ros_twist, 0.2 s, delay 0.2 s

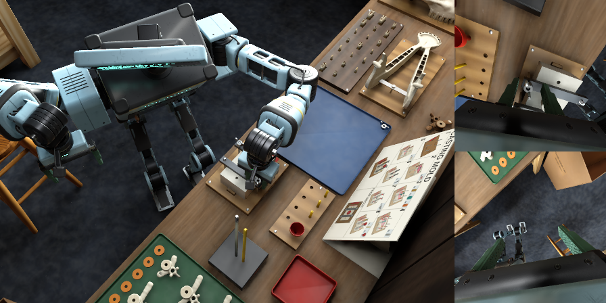R 380 -322 279, 0 0 -100, 0 -100 0, 110. L 559 132 111, -1 0 -100, -86 -51 1, 46. Base. Camera 1021 -187 1201, -47 22 -85, 45 89 -1

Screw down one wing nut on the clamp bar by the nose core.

right_twist: {linear: {x: 0.000, y: 0.000, z: 0.000}, angular: {x: 0.00, y: 0.00, z: 0.00}}
right_gripper: {position: 0.110}
left_twist: {linear: {x: -0.122, y: -0.004, z: 0.000}, angular: {x: 0.00, y: 0.00, z: 0.00}}
left_gripper: {position: 0.046}
cmd_vel: {linear: {x: 0.000, y: 0.000}, angular: {z: 0.00}}
